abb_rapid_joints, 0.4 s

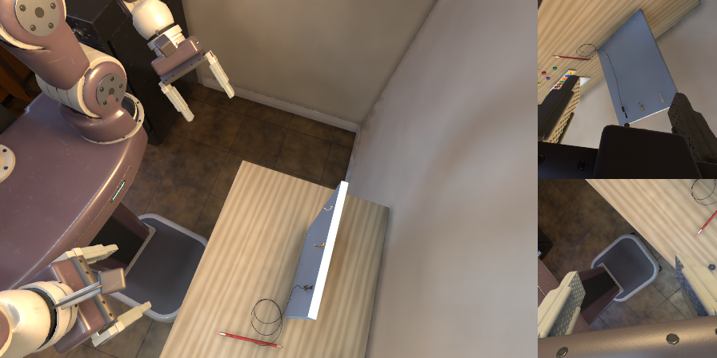R joints -11 -7 11 140 41 36 98, 280 -57 383, 5 40 -92, 87 -47 -16, 94. L joints 90 -9 27 145 60 52 -16, 212 315 361, 68 -21 -70, 64 64 43, 94. Torso joints 848. Camera 476 -18 882, -13 40 -91, 90 43 6
T_ROB_R: MoveAbsJ [-11.4,-7.2,11.0,139.9,41.0,35.6,97.9], vmax, fine, tool0;
T_ROB_R: g_MoveTo 94.0;
T_ROB_L: MoveAbsJ [89.7,-8.6,27.1,144.6,59.6,52.1,-16.2], vmax, fine, tool0;
T_ROB_L: g_MoveTo 94.0;
Set_torso [848.2];

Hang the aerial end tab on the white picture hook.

T_ROB_R: MoveAbsJ [-11.4,-8.5,10.0,139.3,38.6,37.8,101.0], vmax, fine, tool0;
T_ROB_L: MoveAbsJ [89.6,-10.1,25.0,145.3,57.8,53.6,-12.9], vmax, fine, tool0;
Set_torso [805.5];
